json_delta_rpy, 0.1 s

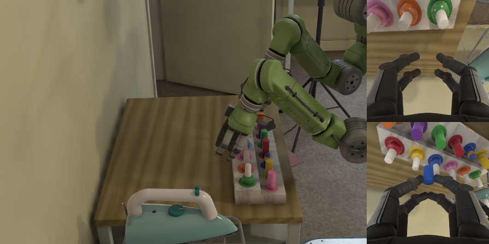R 421 -28 171, 46 19 -87, -40 92 -1, 15, tips 18 -14 146, 18 17 146, -18 6 142, -18 -6 142. L 502 168 143, 42 -3 -91, 7 100 0, 30, tips 18 23 147, 18 -23 147, -18 -22 146, -18 22 146. Base. Camera 530 1343 946, 6 -85 -52, -100 -4 -5

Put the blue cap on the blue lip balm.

{"right": {"position": {"x": -6.5, "y": 22.6, "z": -3.0}, "rotation": {"roll": 0.2, "pitch": -0.1, "yaw": 2.2}, "grip": 0.00}, "left": {"position": {"x": 3.0, "y": 5.9, "z": -1.7}, "rotation": {"roll": -0.1, "pitch": 0.1, "yaw": 0.7}}}
